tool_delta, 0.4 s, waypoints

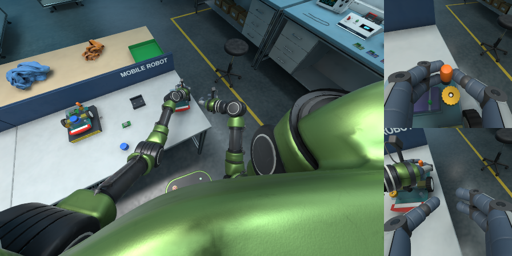R 82 601 483, -20 57 80, 97 0 24, 23, tips 0 -21 145, 12 20 146, -12 20 146. L -67 705 670, -10 49 87, 100 5 8, 9, tips 0 12 144, 12 -14 145, -12 -15 146. Base. Camera 1634, 0 90 43, 100 0 0

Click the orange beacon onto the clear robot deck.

R501500503500500500500t500501500i500499500m500500500 L498500501500499500491t500468479i500525488m500528487 B500500500
